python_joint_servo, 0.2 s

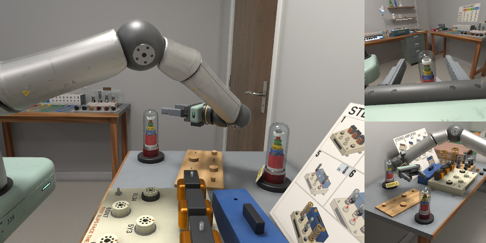R joints -5 64 29 68 46 108 53, 461 338 995, -87 50 0, 50 87 0, 78. Torso joints 483. Camera 458 -465 1125, 5 98 -21, 100 -4 2
arm.servo_j([-0.089, 1.113, 0.500, 1.187, 0.796, 1.891, 0.933])
arm.gripper.move(0.078)
torso.move(0.483)

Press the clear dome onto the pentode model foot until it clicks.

finish()
